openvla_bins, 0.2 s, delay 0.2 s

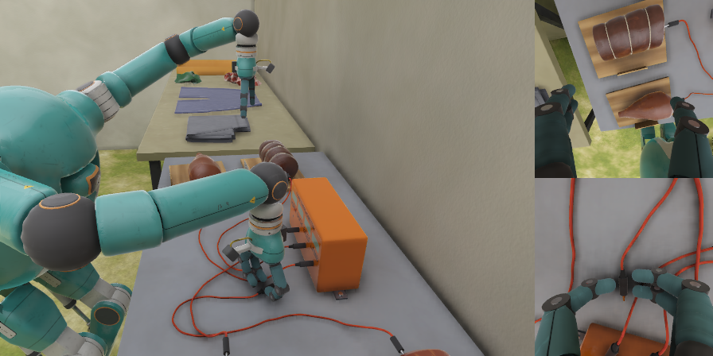R -8 219 698, -3 90 44, -59 -37 72, 20, tips 0 -19 130, 12 18 131, -12 18 131. L -64 -220 1086, -3 90 45, -6 44 -89, 126, tips 0 75 145, 12 -74 147, -12 -74 147. Base. Camera 517, 3 -90 -45

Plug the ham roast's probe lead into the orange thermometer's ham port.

128 130 129 128 128 128 40 128 128 128 128 128 128 128 128 128 128 128 128 128 128 128 255 128 128 128 128 128 128 128 128 128 128 128 128
